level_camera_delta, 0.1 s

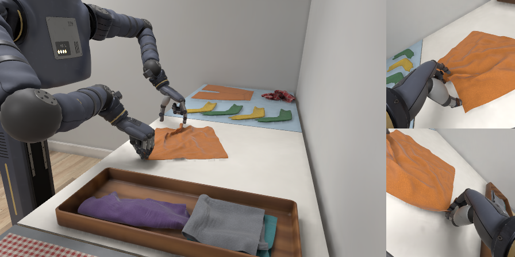R -137 385 802, 7 100 5, 100 -7 -4, 0, tips 16 42 123, 17 52 124, 7 45 63, -10 43 56, -22 42 51. L -65 356 1076, -4 98 -21, -98 1 20, 53, tips 15 1 124, 15 -92 125, 6 -43 74, -10 -40 66, -21 -39 60. Base. Camera 401, 1 34 94, 100 -4 0

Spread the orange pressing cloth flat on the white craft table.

R500500500t501511496i502489495m500500500r500500500l500500500 L518494504502497499494t500495500i500504500m500500500r500500500l501500500 B500500500
